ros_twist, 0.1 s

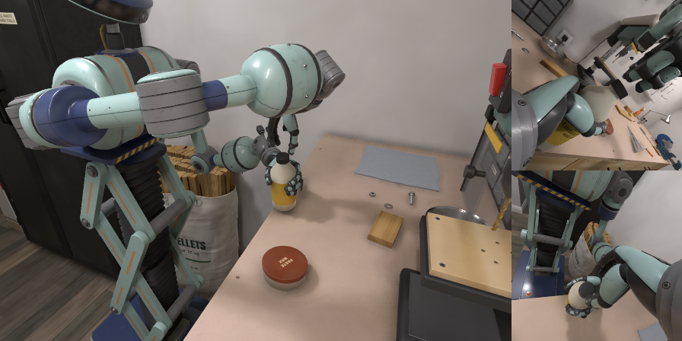R 465 80 209, 1 -2 -100, -85 52 -2, 48, tips 15 15 124, 24 78 125, 6 78 125, -10 40 66. L 469 56 112, 9 -99 -11, -100 -9 -3, 35, tips 15 -22 123, 22 -76 124, 4 -67 123, -13 -72 121. Camera 694 -588 529, -36 79 -49, 91 42 0

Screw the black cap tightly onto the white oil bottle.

right_twist: {linear: {x: 0.000, y: 0.000, z: 0.000}, angular: {x: 0.00, y: 0.00, z: 0.00}}
right_gripper: {position: 0.048}
right_thumb: {thumb_x: 0.000, thumb_y: 0.000, thumb_z: 0.000}
right_index: {index_x: 0.000, index_y: 0.000, index_z: 0.000}
right_middle: {middle_x: 0.000, middle_y: 0.000, middle_z: 0.000}
right_ring: {ring_x: 0.000, ring_y: 0.000, ring_z: 0.000}
left_twist: {linear: {x: 0.007, y: -0.006, z: 0.013}, angular: {x: -0.28, y: -0.03, z: 0.00}}
left_gripper: {position: 0.021}
left_thumb: {thumb_x: 0.000, thumb_y: 0.000, thumb_z: 0.000}
left_index: {index_x: 0.000, index_y: 0.000, index_z: 0.000}
left_middle: {middle_x: 0.000, middle_y: 0.000, middle_z: 0.000}
left_ring: {ring_x: 0.000, ring_y: 0.000, ring_z: 0.000}
